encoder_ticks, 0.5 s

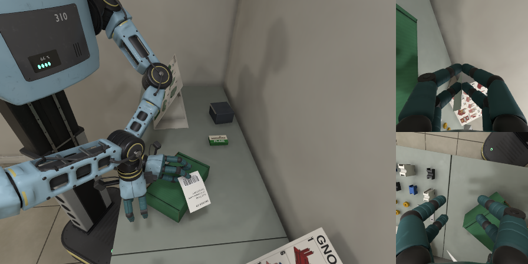R joints 67 36 -100 107 58 -79 -52, 405 -123 960, 9 -11 -99, -63 76 -14, 50, tips 19 -33 131, 19 33 131, -19 33 131, -19 -33 131. L joints 50 1 -111 76 -14 -106 -70, 489 33 990, 90 39 -22, 28 -11 95, 0, tips 18 6 130, 19 -7 130, -19 -7 131, -19 6 131. Torso joints 882. Base. Camera 645 -347 1524, -25 71 -66, 92 39 8
2814,2457,913,3263,2710,1149,1454,50,19,-33,131,19,33,131,-19,33,131,-19,-33,131,2621,2056,781,2908,1884,842,1251,0,18,6,130,19,-7,130,-19,-7,131,-19,6,131,882,0,0,2048

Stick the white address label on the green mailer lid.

2814,2457,913,3261,2711,1150,1452,50,19,-34,131,19,33,131,-19,33,131,-19,-33,131,2621,2054,781,2905,1884,844,1251,0,18,4,130,19,-4,129,-19,-3,129,-19,3,129,882,-10,-94,2234
